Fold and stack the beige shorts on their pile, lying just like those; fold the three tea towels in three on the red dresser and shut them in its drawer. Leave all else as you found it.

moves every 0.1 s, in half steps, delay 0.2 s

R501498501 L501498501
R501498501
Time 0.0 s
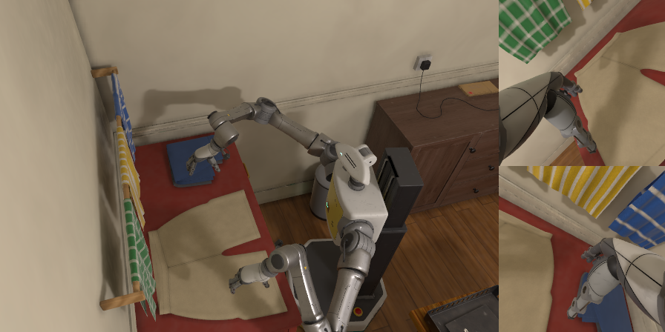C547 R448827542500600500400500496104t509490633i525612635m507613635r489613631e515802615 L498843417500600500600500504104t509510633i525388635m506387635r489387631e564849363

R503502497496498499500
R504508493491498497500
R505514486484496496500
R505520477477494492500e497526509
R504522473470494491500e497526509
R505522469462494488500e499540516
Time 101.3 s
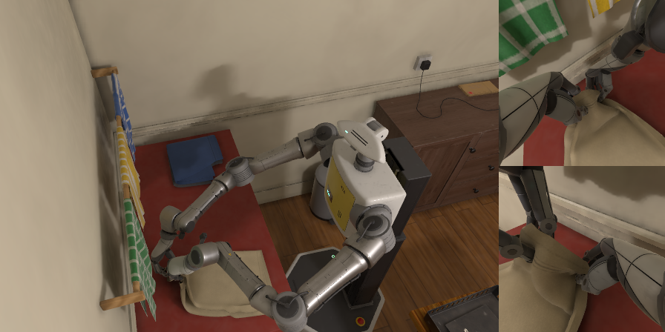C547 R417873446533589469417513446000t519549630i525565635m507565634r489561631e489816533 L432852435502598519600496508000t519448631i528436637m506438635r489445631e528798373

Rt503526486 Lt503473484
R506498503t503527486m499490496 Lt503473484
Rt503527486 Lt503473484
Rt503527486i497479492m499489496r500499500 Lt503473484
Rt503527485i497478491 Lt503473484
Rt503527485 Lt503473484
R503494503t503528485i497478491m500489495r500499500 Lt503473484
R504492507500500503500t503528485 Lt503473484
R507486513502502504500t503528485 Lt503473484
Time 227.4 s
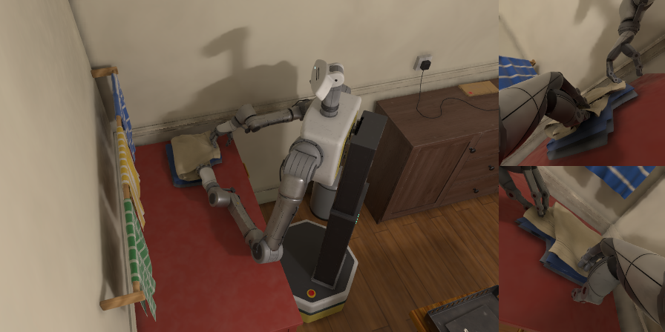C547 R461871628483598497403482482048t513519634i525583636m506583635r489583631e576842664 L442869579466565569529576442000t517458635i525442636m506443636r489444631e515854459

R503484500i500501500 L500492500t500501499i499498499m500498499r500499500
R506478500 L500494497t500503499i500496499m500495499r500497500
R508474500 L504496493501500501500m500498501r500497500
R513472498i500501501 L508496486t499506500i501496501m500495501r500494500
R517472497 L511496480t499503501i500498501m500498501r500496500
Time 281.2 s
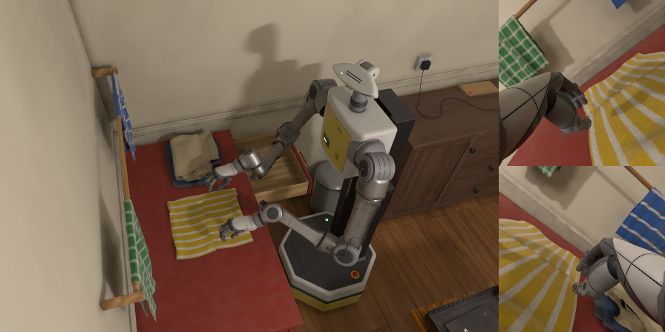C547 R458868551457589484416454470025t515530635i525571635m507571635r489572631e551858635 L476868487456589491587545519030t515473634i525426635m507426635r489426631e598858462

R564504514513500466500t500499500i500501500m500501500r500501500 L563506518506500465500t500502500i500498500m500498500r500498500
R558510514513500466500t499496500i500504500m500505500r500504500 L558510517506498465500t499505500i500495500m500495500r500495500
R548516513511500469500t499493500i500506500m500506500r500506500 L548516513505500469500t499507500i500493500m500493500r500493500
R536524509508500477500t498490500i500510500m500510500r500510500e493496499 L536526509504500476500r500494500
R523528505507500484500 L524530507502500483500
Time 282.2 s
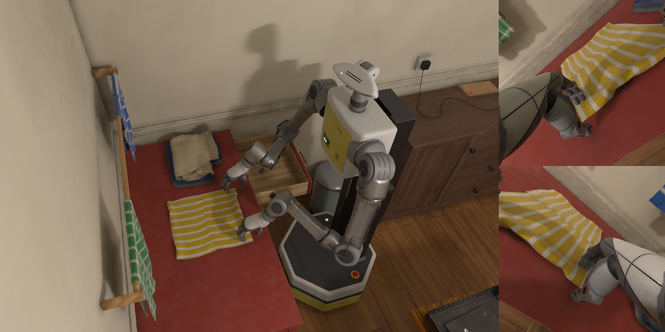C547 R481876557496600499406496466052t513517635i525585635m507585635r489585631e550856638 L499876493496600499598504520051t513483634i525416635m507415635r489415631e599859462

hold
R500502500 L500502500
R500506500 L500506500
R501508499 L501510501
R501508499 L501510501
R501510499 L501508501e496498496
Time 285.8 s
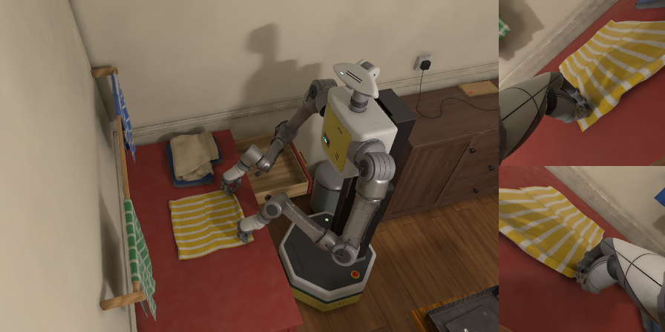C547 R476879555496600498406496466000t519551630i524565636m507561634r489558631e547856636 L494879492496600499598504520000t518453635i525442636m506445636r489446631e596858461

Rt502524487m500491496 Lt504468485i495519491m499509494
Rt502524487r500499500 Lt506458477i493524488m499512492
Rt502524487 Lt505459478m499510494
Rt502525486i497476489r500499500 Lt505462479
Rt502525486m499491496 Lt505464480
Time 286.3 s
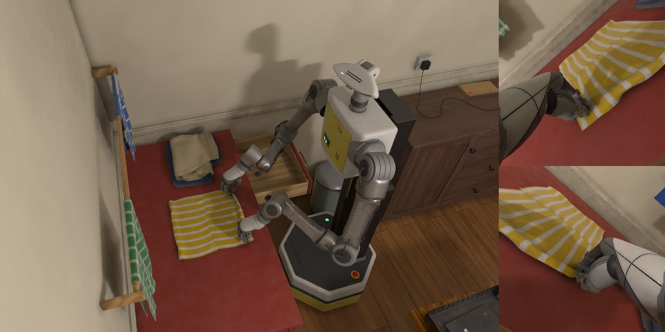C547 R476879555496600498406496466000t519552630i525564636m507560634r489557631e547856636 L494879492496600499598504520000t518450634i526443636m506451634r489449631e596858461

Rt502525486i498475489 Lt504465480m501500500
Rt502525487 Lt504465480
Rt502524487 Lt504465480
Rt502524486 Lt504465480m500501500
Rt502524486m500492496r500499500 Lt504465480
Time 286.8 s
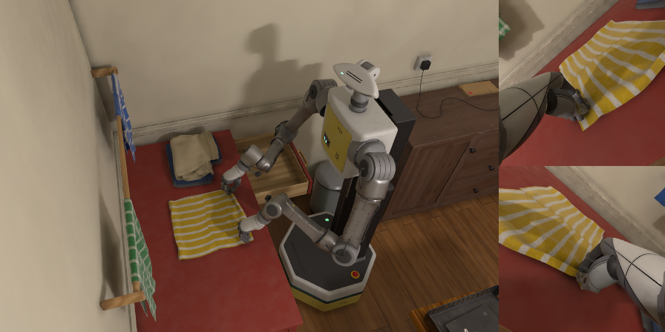C547 R476879555496600498406496466000t519552630i524564636m506557633r489556631e547856636 L494879492496600499598504520000t519447634i527442637m506458630r489449631e596858461

Rt502524486 Lt504465480
Rt502524486 Lt504465480
Rt502524486 Lt504465479
Rt502524486 Lt504465479
Rt502524486 Lt504465479
Rt502524486 Lt504465480
Rt502524486 Lt504465480
Rt502524486 Lt504465480
Rt502524486 Lt504465480
Rt502524486 Lt504465480
Rt502524486 Lt504465480
Rt502524486 Lt504465480
Rt502524486 Lt504465480
Rt502524486 Lt504465480
Rt502524486 Lt504465480
Rt502524486 Lt504465480
Rt502524486 Lt504466481i493525488
R504502501t502524486 L504504501t502479489i495516493m500496501r500497500
R506500503501500501500t502524486 L509504503500500497500t500495497i497509496m501492503
R507498504t502524486 L514504503t498509500i499499499m501488504r500493500
R511496505500500503500t502524486 L521504504500500497500t499507501i498506498m501489505r500498500
R517494505499500504500t502524486 L526504505500500494500t498509501i498503498m501488504r500496500
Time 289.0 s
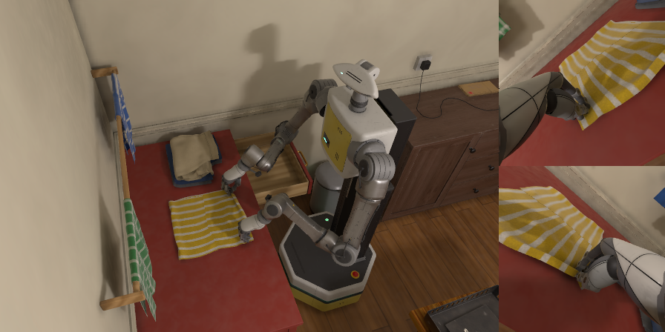C547 R477879556496600499406496466000t519553630i525563636m506558634r489555631e548856636 L495879493496600500598504520000t519448633i527440637m506455630r489446631e596858461

R520492505497500506500t502524486 L530504506i498504498m500490504
R523494508497500506500t502524486 L534504508t498509502i498500498m500489504r500495500
R527496509497500506500t502524486 L537502508500500497500t499506501i499502498m500492503r500498500
R528496508499500507500t502524486 L537502508500500494500t499508501i499497499m500494501r500495500
R528498508499500507500t502524486 L537502508i500497501r500498500
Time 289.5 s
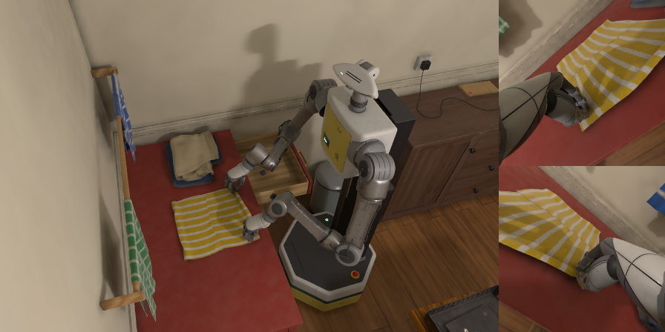C547 R481878557492600497406491466000t519553630i526563636m506558634r489555631e552857638 L502879494498600500598502520000t518455633i524442635m506442635r489440631e601859462

R528498508497500509500t502524486e530500518 L536502509500500497500t498510501i501493502m500492501r500495500
R530498509497500509500t502524486e532500519 L536500509500500497500i501496501m501494501r500498500
R531498508497500509500t502524486e534502516 L538502509t498512501i501493501m501491501r500495500
R531498508497500509500t502524486e539502515 L538504509t500503500i500497500m500495500r500498500
R533498509496500507500t502524486e540500516 L537502511t500503500i500494500m500493500r500495500
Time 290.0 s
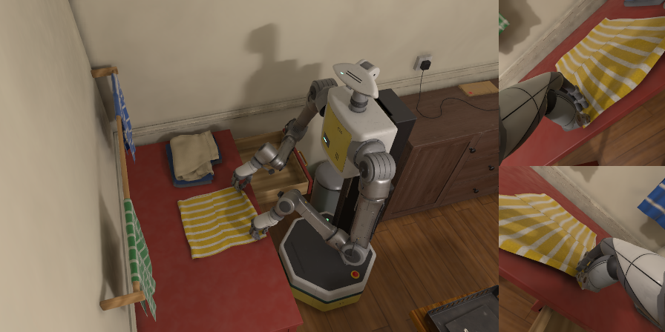C547 R488877559484599495407484466000t519553630i526563636m506558634r489555631e561858643 L511879497501600500598499520014t516465634i525436636m507434635r489435631e607860463

R534500511496500507500t502524486e541500518 L536504509t500499500i500497499r500498500
R536500509497500509500t502524486e543498516 L537504508t500503500i500494499m500494500r500495500e527500498
R534498508497500509500t502524486 L536502509t500501500r500497500e527498498
R533498509497500509500t502524486 L536502509t499505500i500494500m500494500r500494500e526500502
R531500508497500509500t502524486 L531502508t500503500m500497500r500496500e523502502
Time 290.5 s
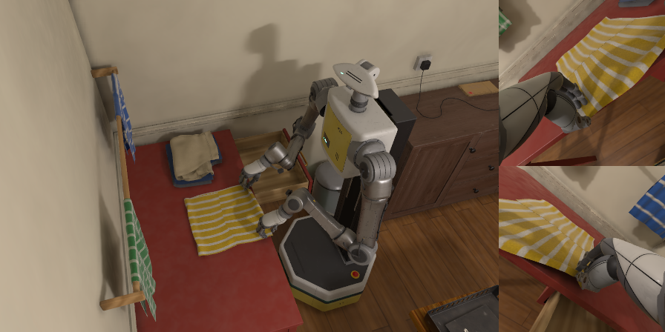C547 R497877562477597492409476467000t519553630i526563636m506558634r489555631e572858647 L520879499501600500598499520027t515470635i525427635m507426635r489430631e614861464

R524500507497500506500t502524486 L526502508t499506500i500496500m499494500r500494500e517500502
R518500504499500504500t502524486 L520502505t499506500i500496500m499494500r500494500
R513500504t502524486 L514502503
R509500503499500501500t502524486 L510502501
R506498503t502524486 Lm500500501
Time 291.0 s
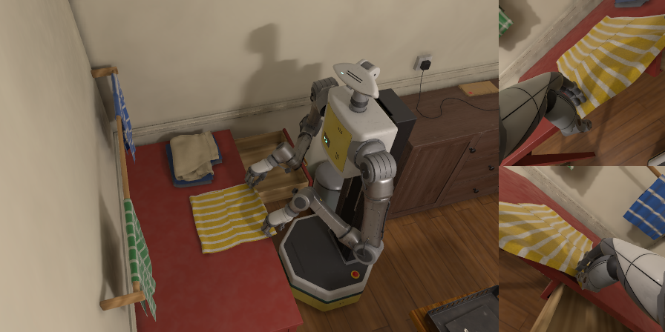C547 R503877563472595490411470467000t519553630i526563636m506558634r489555631e582857651 L526879501501600500598499520042t514476634i525419635m506417635r489421631e620861464

Rt502524486 Lm500502500
Rt502524486 Li499502500m500503500
Rt502524486 Lm500504500
Rt502524486 Lm500504501
Rt502524486 Li500502501
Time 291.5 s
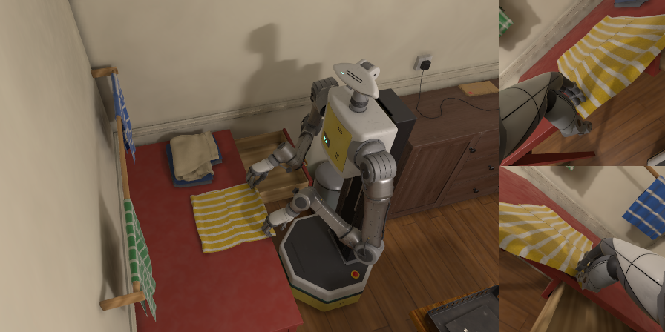C547 R504877564471595489411469467000t519553630i526563636m506558634r489555631e583856651 L527879501501600500598499520044t514478634i525419635m506417635r489420631e621861464

Rt502524486 Lm500503501
Rt502524486
Rt502524486
Rt502524486
Rt502524486
Rt502524486 Li501501499m500500499
Rt502524486
Rt502524486 Li501500499
Rt502524486 Lm501499500
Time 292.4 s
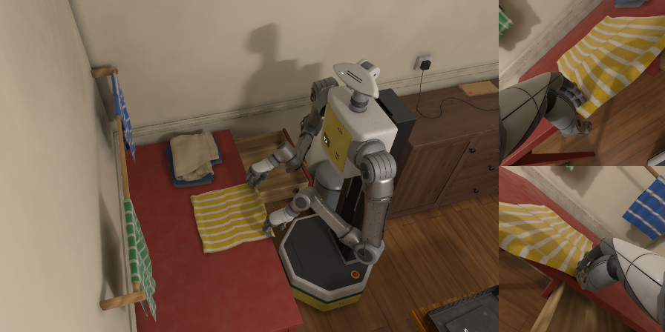C547 R504877564471595489411469467000t519553630i526563636m506558634r489555631e583856651 L527879501501600500598499520041t514478635i525421635m506421635r489420631e621861464

Rt502524486
Rt502524486
Rt502524486 Li500498501
Rt502524486
Rt502524486
Rt502524486 L501502501m499499501
Rt502524486
Rt502524486 Li500497501m499498501
Rt502524486 L503502500500500503500
Rt502524486 L503502500499500504500
Rt502524486 L504502501497500509500i500496500m500497500r500499500
Rt502524486 L506502503496500516500m500499500r500501500
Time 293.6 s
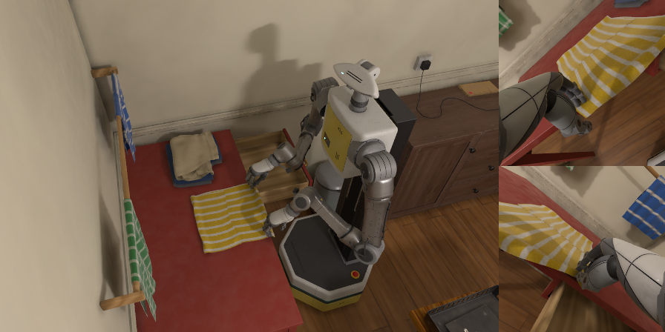C547 R503877564471595489411469467000t519553630i526563636m506558634r489555631e583856651 L527879501500600500598500520041t514478635i525422636m506421635r489420631e622861464

Rt502524486 L507502501495500523500t500501500i500496500m500498500r500499500
Rt502524486 L507502501495500528500i500499500
Rt502524486 L507504501495500534500i500501500m501500500
Rt502524486 L507506501494500538500e568484501
Rt502524486 L506508503492500540500m500501500
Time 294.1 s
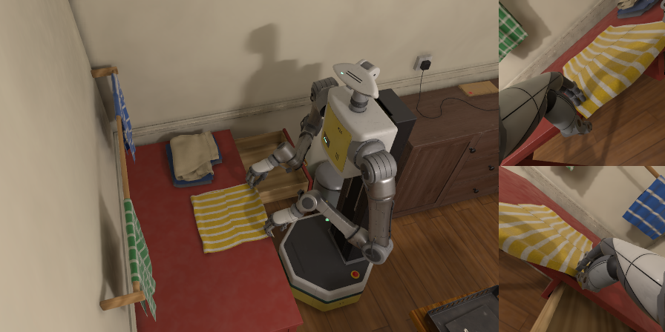C547 R503877564471595489411469467000t519553630i526563636m506558634r489555631e583857651 L527879501484599496597516520045t514479635i525417636m506418635r488419631e631859464

Rt502524486 L506510503492500540500
Rt502524486 L504512501494500538500e555486514
Rt502524486 L504514501494500538500e543486510
Rt502524486 L501516501492502540500e531490505
Rt502524486 L500516503492502537500e514494494
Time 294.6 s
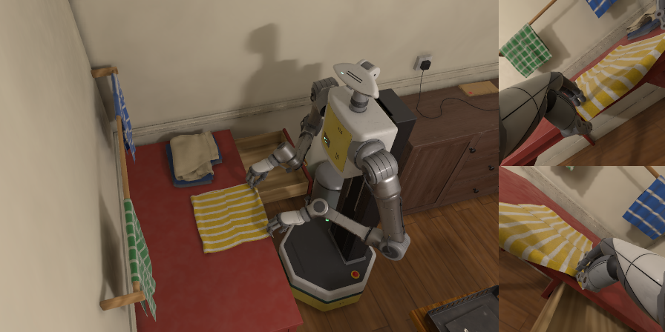C547 R504877564471595489411469467000t519553630i526563636m506558634r489555631e583857651 L527881501452587489585549518044t514479634i525419636m506419635r488419631e648856467

Rt502524486 L493516502495502528500e493498485
Rt502524486 L484512499496502521500e478502482
Rt502524486 L480508498497502514500
Rt502524486 L480504498499502510500
Rt502524486 L484502499500500508500
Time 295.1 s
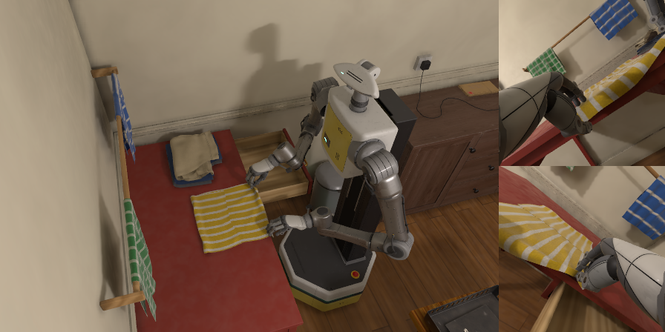C547 R504877564471595489411469467000t519553630i526563636m506558634r489555631e583856651 L524884501429569484567572514044t514479634i525419636m506419635r488419631e649855466

Rt502524486 L490502499t500498500i500502500m500501500r500501500
Rt502524486 L497498500500500503500t500496499r500505500
Rt502524486 L501494501t501488498i500507499m500503499r500506500
Rt502524486 L504492501t502477494i499513497m500507498r500506500
Rt502524486 L506490500t503467489i498519495m500511497
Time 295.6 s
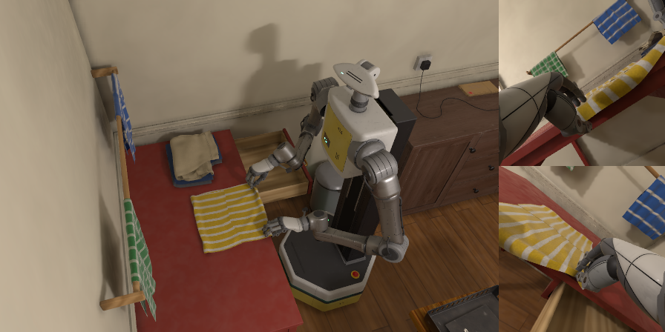C547 R503877564471595489411469467000t519553630i526563636m506558634r489555631e583857651 L520885501425564484563577513042t514478634i525420636m506420635r488420631e645856464

Rt502524486 L506490500t503469487i498519494m500512497r500504500
Rt502524486 L506492500t501479491i499516495m500510498r500504500
Rt502524486 L504494498t499490496i499511497r500505500
Rt502524486 L506494500t499495499i499509498m500503500r500505500
Rt502524486 L506492500t498497500i499508498m500503500r500505500
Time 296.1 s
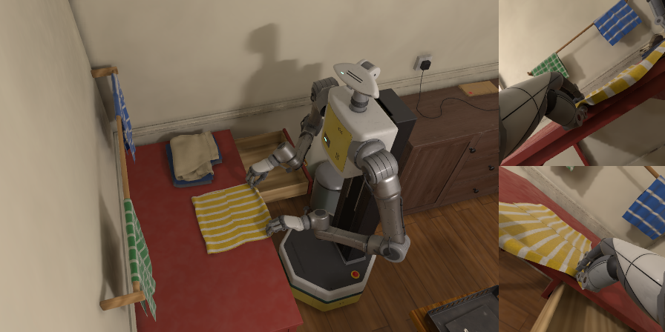C547 R504877564471595489411469467000t519553630i526563636m506558634r489555631e583856651 L521883501425564484563577513000t519449626i524434633m506433632r489428631e646855464

Rt502524486 L506492500t499495499i500510498m500503500r500505500
Rt502524486 L506492500t499493498i499511497m500504500
Rt502524486 L506492500t499491497i499512496m500505499r500503500
Rt502524486 L506492500t500489496i498513496m500505499r500502500
Rt502524486 L506492500t500487495i499514495m500506498r500502500
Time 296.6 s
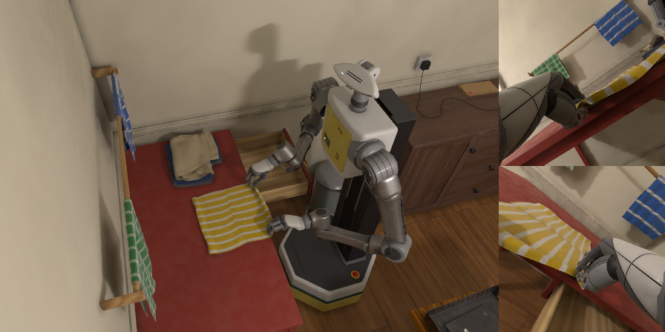C547 R504877564471595489411469467000t519553630i526563636m506558634r489555631e583857651 L522881501425564484563577513000t519449628i524435634m506435633r489435631e647855464

Rt502524486 L504490501t500486494i498516494m500506498r500502500
Rt502524486 L503488500t501484492i498517493m499507497r500503500
Rt502524486 L503490500t501483492i498518493m499507497
Rt502524486 Lt501482491i498519493m499508497
Rt502524486 Lt501481490i497520492
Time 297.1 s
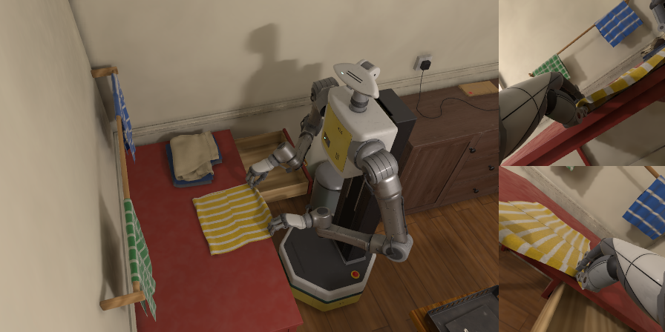C547 R504877564471595489411469467000t519553630i526563636m506558634r489555631e583857651 L523879501425564484563577513000t519449629i524435635m507437634r489438631e649854464

Rt502524486 Lt501480490i497521492m500509497r500501500
Rt502524486 Lt502479488i497521491m500509496
Rt502524486 Lt502477488i497522491m500509496r500501500
Rt502524486 Lt502477488i495522491m500510496r500502500
Rt502524486 Lt502477488
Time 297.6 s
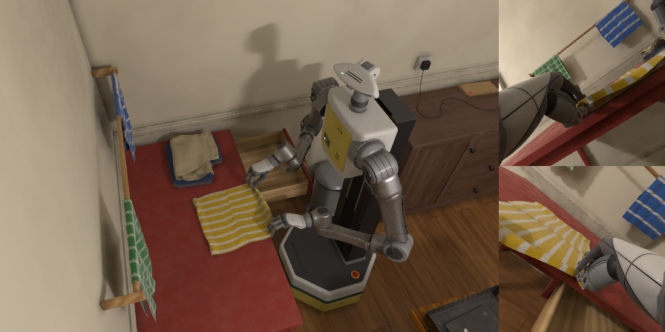C547 R504877564471595489411469467000t519553630i526563636m506558634r489555631e583857651 L523878501425564484563577513000t519448630i527436635m506438635r489442631e649854464

Rt502524486 Lt502477487
Rt502524486 Lt502476487i495523490m499511495r500501500
Rt502524486 Lt502476486r500501500
Rt502524486 L500500500t502476486
Rt502524486 Lt502476487
Rt502524486 Lt502476487
Rt502524486 Lt502476487
Rt502524486 Lt502476487m500511495r500501500
R500498500t502524486 L501498499t502476487
R499494499t502524486 L500496497500500497500t502476486
R494490497t502524486 L497490497500500494500t502475486
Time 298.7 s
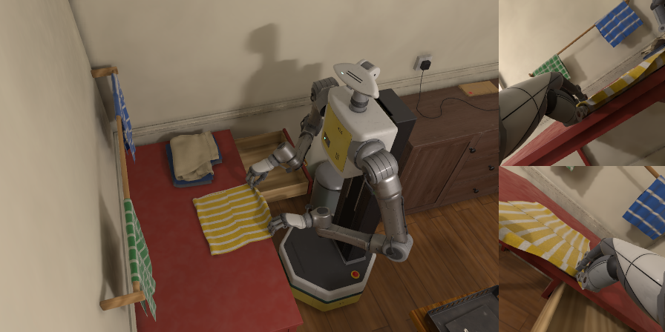C547 R504877564471595489411469467000t519553630i526563636m506558634r489555631e583857651 L523879501425564484563577513000t519448630i528438635m506439635r489443631e649855464

R489484497501500499500t502524486 L494484497501500493500t502475486
R484478496t502524486 L490480496503500489500t502475486
R479472493501500499500t502524486 L484474493504500484500t502475486
R474468492501500496500t502524486 L480468492502498483500t502475486
R470464488501498496500t502524486 L476464491504498482500t502475486i493522490m500512494
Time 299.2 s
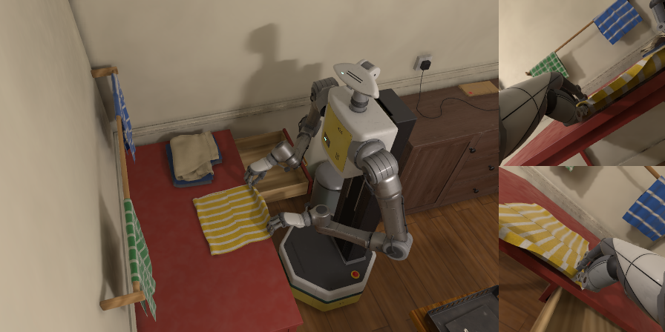C547 R501874563472595490410470467000t519553630i526563636m506558634r489555631e579857650 L521876500429569485567573514000t519447630i529438635m506438635r489444631e649855467

R467462488501498496500t502524486 L474464489505500480500t502475486
R464464488501498496500t502524486e434498479 L473464488504500479500t502476486
R464464488503500494500t502524486e432496479 L471464486502500477500t502476486i489518492r500501500
R462464488504500493500t502524486 L470464488504500476500t502476486
R462464488505500491500t502524486 L467462488504498476500t502476486i491520491
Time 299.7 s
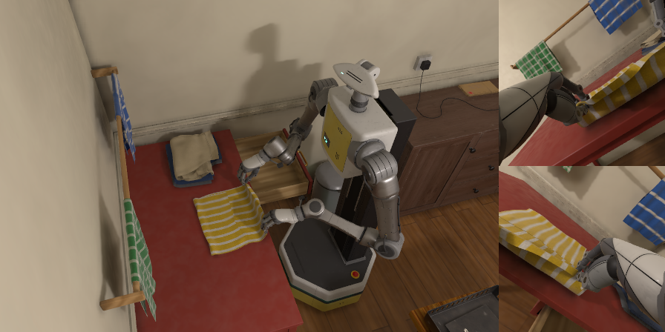C547 R493865559476597490410474466000t519553630i526563636m506558634r489555631e565858644 L515868497443581488579559517000t519446630i532441634m506438635r489444631e641859469

R459464488504500490500t502524486 L464462485505498474500t502476486i498526489
R457464487504500490500t502524486 L461460482505500474500t502476486m500509496
R457466487504498490500t502524486 L461462482505500474500t502476486
R457470487504498490500t502524486 L460466481504498476500t502476486e392490485
R459476488505500489500t502524486 L459472482504498476500t502476486m500510495e395484488
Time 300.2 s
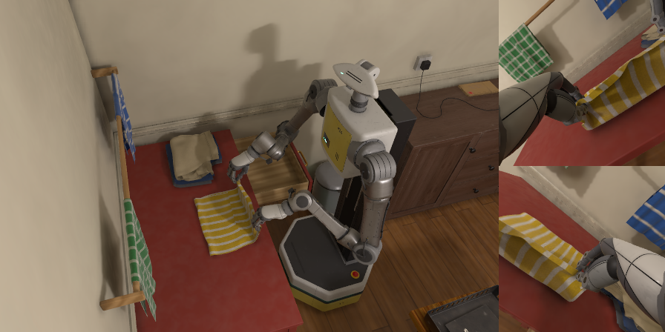C547 R482856555485599493408483464000t519553630i526563636m506558634r489555631e547856635 L506859494462592493591538519000t520446630i526437636m506441634r489445631e617861464

R457484487505500489500t502524486 L459480482504498473500t502476486
R457494487507500487500t502524486 L460490481505498474500t502476486
R457504487507500487500t502524486 L460500481504496476500t502476486
R456512485507498484500t502524486 L460508481504496476500t502476486
R456522485507498484500t502524486 L460514481505496474500t502476486
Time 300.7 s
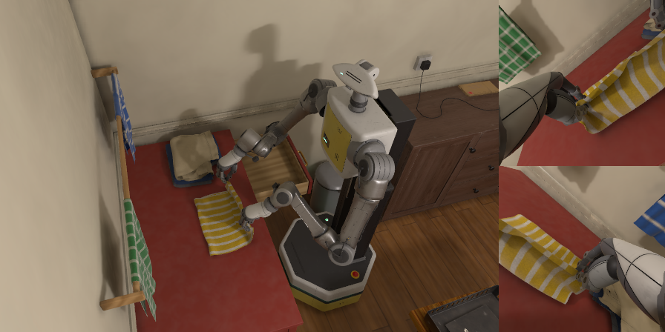C547 R471852551496600498407495463000t519553630i526563636m506558634r489555631e531851626 L495854490486599497597515519000t520446630i527438636m505441634r489445631e591857462

R456528485507500484500t502524486 L460522481507496476500t502476486
R456532485507500484500t502524486 L460526481505496477500t502476486
R457532487508500483500t502524486 L463526481504496476500t502476486
R459532488507500484500t502524486 L463526481505496477500t502476486
R462532488505500489500t502524486 L464526482505498480500t502476486
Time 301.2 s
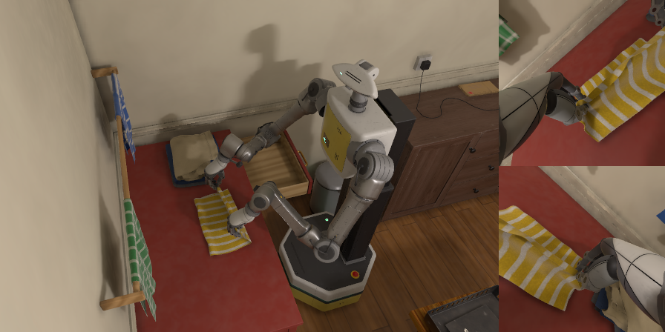C547 R460858547512599504409512461000t519553630i526563636m506558634r489555631e521846618 L485859487509600502597491521000t520445630i527438636m505441634r489445631e575852463

R464532488504500490500t502524486 L464528482502496483500t502476486
R464534488504500490500t502524486 L466530481503496486500t502476486
R464534491505500491500t502524486 L467532482503496486500t502476486
R469534492504500493500t502524486 L470530485503496486500t502476486
R473532493503502494500t502524486 L474528486503496489500t502476486
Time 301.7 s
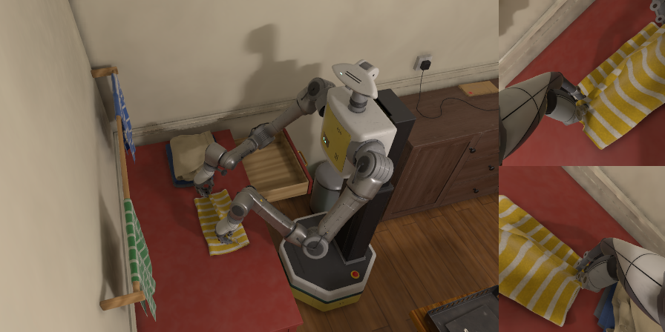C547 R450867543525596510411527462000t519553630i526563636m506558634r489555631e514840611 L476867483528596506593471521000t520445630i527438636m505441634r489445631e564846464

R479526496503502497500t502524486 L481524488501496493500t502477486
R486518497503500497500t502524486 L486518489500496494500t502477486
R490512499t502524486 L491514492500498497500t502477486
R493508502t502524486 L496508493500498497500t502476486
R497504503500500500500t502524486 L498504493t502476486
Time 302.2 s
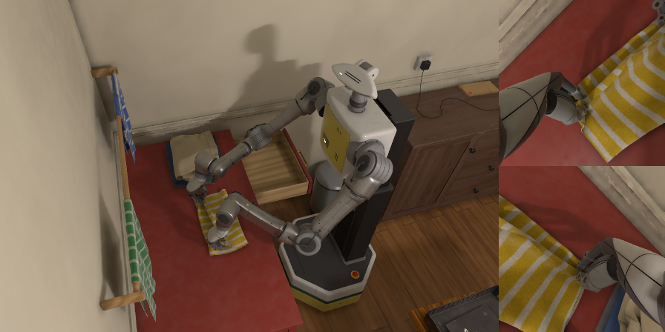C547 R443874540531594513413533463000t519553630i526563636m506558634r489555631e510836605 L470874481539592509589460521000t520445630i527438636m505441634r489445631e556842465

Rt502524486 Lt502477486
Rt502524486 Lt502477486
Rt502524486 Lt502477486
R500502503500502503500t502522487i495477490 L503502494499498504500t502478488i494522490
R494506503499502507500t500511495i496484494m500497498r500503500 L497506492496498510500t500490495i495515494m501505498r500497500
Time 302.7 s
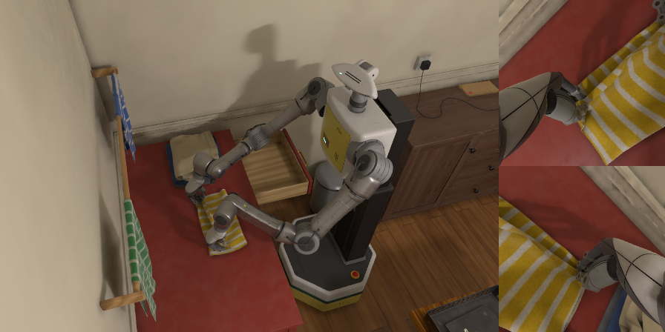C547 R442875540531594513414534463000t519553630i526563636m506558634r489555631e510836604 L469875480540591510589459521000t520445630i527438636m505441634r489445631e555841465

R492506500496500513500t498494502i498495498m501503501r500507500 L493508490495498517500t498507502i498505498m501499500r500494500
R492506500493500519500t497482505i499503500m501509502r500512500 L491506492495498523500t496519504i500497499m501493501r500489500
R494504500491500521500t497483505i499499499m501506502r500506500e515514522 L493504493493498527500t497517505i499501499m501496501r500495500
R494502500491500521500t496479504i499502499m501509501r500506500 L494504494492498528500t496522505i499498499m501492501r500495500
R493502499492500523500t499494501i500501500m500502500r500501500 L493504496492498528500t499508501i500498500m500497500
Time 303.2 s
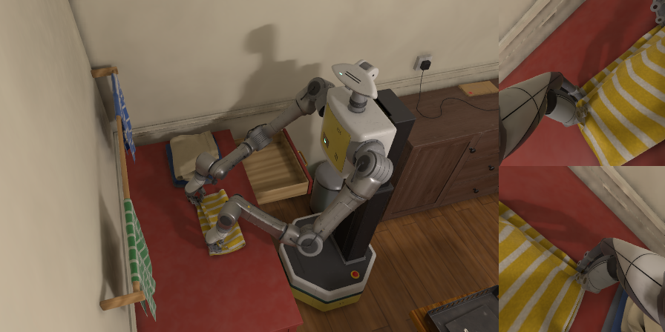C547 R439876539522597509411523462003t518544633i525564636m506563635r489564631e512838606 L466876479527596507593472522001t518454632i525437635m506438635r489437631e559843465

R493500496492500523500t499496500i500505500m500505500r500504500 L490502496493498527500t499505500i500495500m500495500r500495500e531516491
R493500496491500521500t500502499i500502500m500502500r500501500 L489498495493498527500t500498499i500498500m500499500r500498500
R489498495491500521500t500498499i500505500m500506500r500505500 L486496495493500527500t500502500i500496500m500497500r500496500
R486498495491500521500t500499499i500502500m500501500r500502500 L483496495495500526500t500501500
R484496493492500517500t499495500i500505500m500504500r500505500 L479498493496500518500t499505500i500494500m500495500r500494500
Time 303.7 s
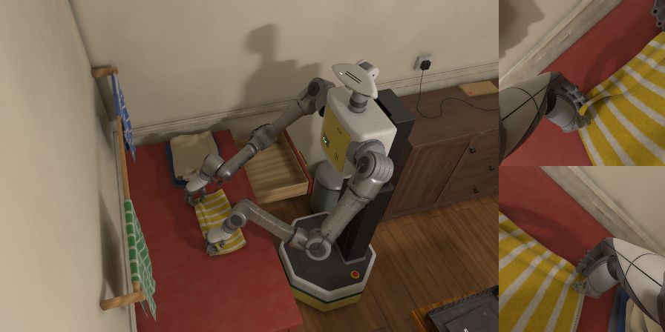C547 R436876538502600501408502461019t516533634i525568635m507568635r489568631e517842611 L462876478503600500597497524018t516467634i525433635m507432635r489432631e568848463

R483496495493500513500t500497500i500502500m500501500r500502500 L476498491497500514500t500502500i500498500m500498500r500498500
R480496492495500511500t499495500i500505500m500505500r500505500 L471496489496500513500t499504500i500496500m500496500r500496500
R480498492496500510500t500498500i500502500m500502500r500502500 L473496491497500511500t500502500i500499500m500498500r500499500
R481494493496500507500t499495500i500505500m500505500r500505500 L474494492499500507500t499505500i500495500m500495500r500495500
R483492495499502504500t500498500i500502500m500502500r500502500 L477492492499500504500t500502500i500498500m500498500r500498500
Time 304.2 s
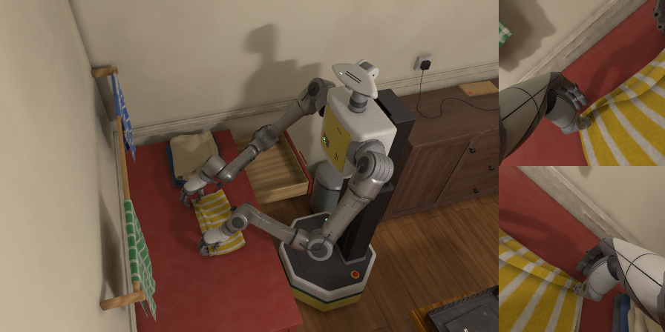C547 R430876536488599495409487461029t515528634i525573635m507574635r489574631e519844612 L455876475488599497596513523027t515471634i525428635m507428635r489427631e569849463

R483488495t499495500i500505500m500505500r500505500 L479488493t499504500i500496500m500496500r500495500
R486484495t500498500i500502500m500502500r500502500 L481482493t500502500i500499500m500499500r500499500
R489474495500500500500t499496500i500503500m500503500r500503500 L486476495501500499500t499505500i500495500m500496500r500496500
R494468497500500497500i500502500r500502500 L491468497t500502500i500498500m500499500r500499500
R500464500501500496500i500503500m500503500r500503500 L500464500501500496500t499504500i500496500m500496500r500496500
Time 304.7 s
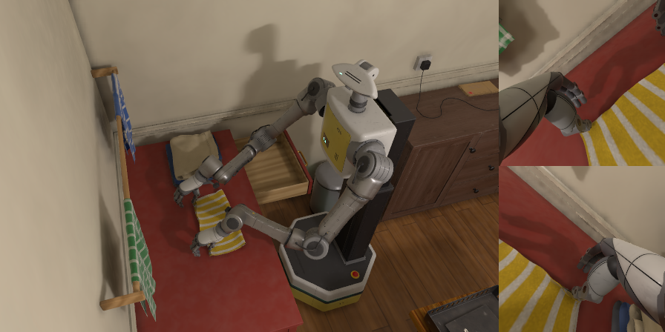C547 R425873534486599494409485462039t514523634i525578635m507579635r489579631e517842609 L448873473485599496596515523036t514476634i525423635m507423635r489422631e565847463

R504464501501500496500t500498500 L504466501t500501500i500499500m500498500r500498500
R504472501501500496500i500502500m500502500r500502500 L506472503501500496500t500503500i500497500m500497500r500497500
R503480500503500497500 L506480503501500496500
Rt500499500 L504488501500500497500
R503496500
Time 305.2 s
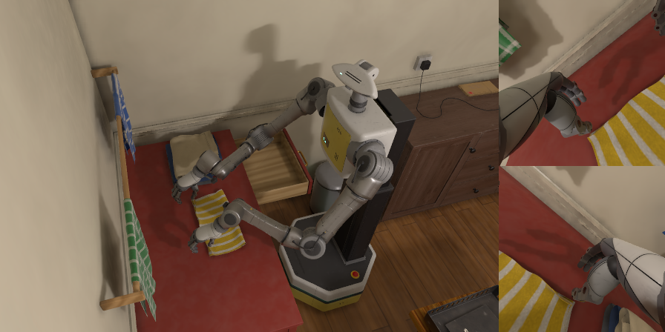C547 R425865534489599495408488462045t514520634i525582635m507582635r489582631e513839608 L448865473489599497597512523045t514479634i525419635m507419635r488418631e561844462

L501498501
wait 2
R509498503 L507498504
R514498505500500497500 L514498505
R523498508 L524498509501500499500
R533498509 L533500512500500497500
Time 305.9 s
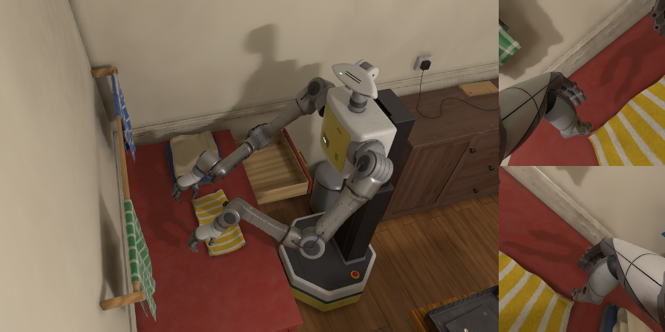C547 R426865534490599496408489462046t514520634i525582635m507582635r489583631e513839608 L449865474490599497597511524046t513480634i525418635m507418635r488418631e561844462

R546502513503500497500e515512519 L541500518501502496500e520510494
R553502517501500496500 L550502520501504496500
R558504520503500494500 L558504523500504494500
R563506521503502494500t500501500i500499500m500499500r500499500 L563506524500502494500t500499500i500501500
R566508521503502494500 L561508523501502493500
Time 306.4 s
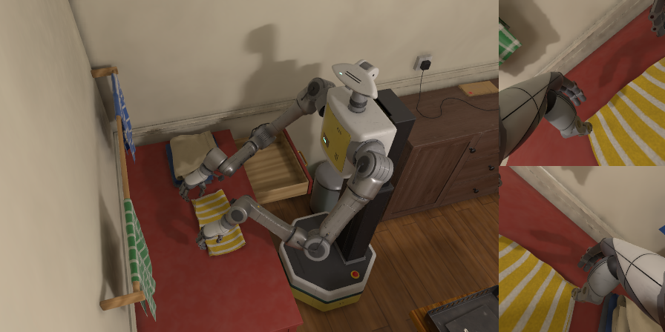C547 R435865537492600497408491462046t514520634i525582635m507582635r489583631e517843613 L458865477492600498597509522046t513480634i525418635m507418635r488418631e567847461

R566510521503500494500 L560510524501504493500
R564512520503500494500 L560512524501504493500
R564512520503500494500 L561512523
R568514521503500494500 L564514526501502496500
R568518521503500494500e537518525 L564518526501504493500
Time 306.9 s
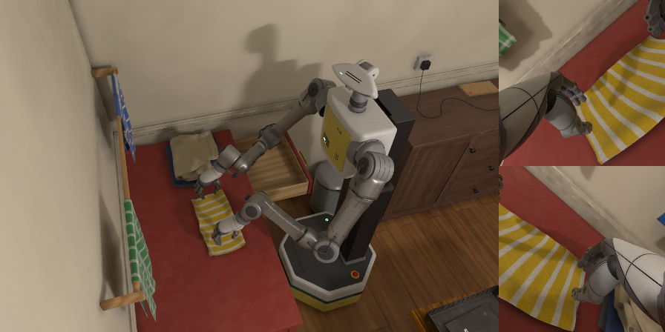C547 R452868543496600498407496462045t514520634i525581635m507581635r489582631e527849619 L474868484497600499598504520045t514480634i525419635m507418635r488418631e577853462

R561522520503500494500e533514523 L557522521501504493500
R547526515503500494500 L546524516500502494500
R530528509 L529526511
R517528505 L514528505e517502497
R509524503 L507524501501500499500
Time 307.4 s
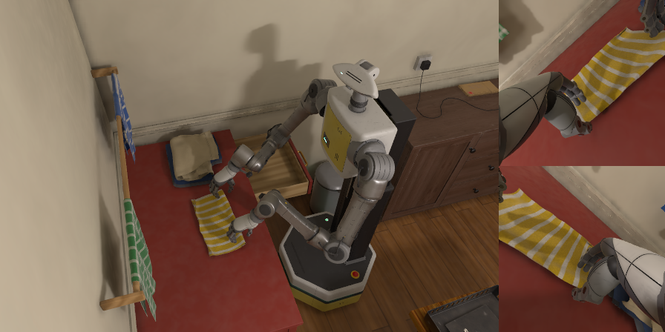C547 R468873548500600500407501462045t514520634i525581635m507581635r489582631e537854626 L490873490501600500598499517045t514480634i525419635m507418635r488418631e589858464

R504516501 L506516500
R507506501 L507508501
R511500503 L510502504
R517500505 L517502505
R526500508m499501500 L524502507
